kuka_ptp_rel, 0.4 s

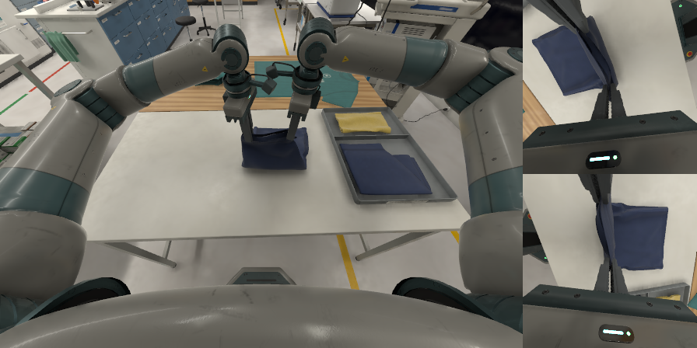R joints 94 31 -85 111 -88 92 5, 567 -99 1022, 8 5 -100, 96 -26 6, 5. L joints 84 24 -73 108 -95 100 -23, 568 40 1013, 8 -9 -99, -96 26 -10, 6. Torso joints 702. Base. Head 0 54. Camera 129 0 1416, 58 0 -82, 0 -100 0

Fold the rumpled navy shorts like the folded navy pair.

R: PTP_REL {A1 0.27, A2 -0.21, A3 0.20, A4 -0.92, A5 0.28, A6 0.27, A7 -0.69}
R: GRIP(0.0)
L: PTP_REL {A1 0.28, A2 -0.15, A3 0.18, A4 -0.83, A5 0.32, A6 0.13, A7 -0.59}
L: GRIP(6.0)
